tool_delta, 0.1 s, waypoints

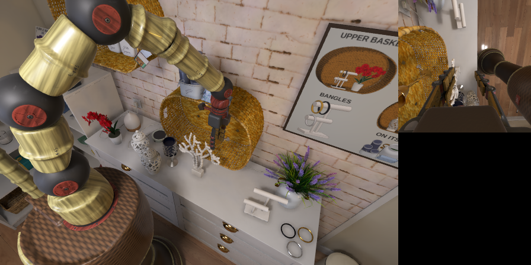R 79 636 587, 0 100 0, -50 0 -86, 54. Base. Camera 1113, 0 70 71, 100 0 0

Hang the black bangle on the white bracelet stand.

R508507526500500499500 B500500500
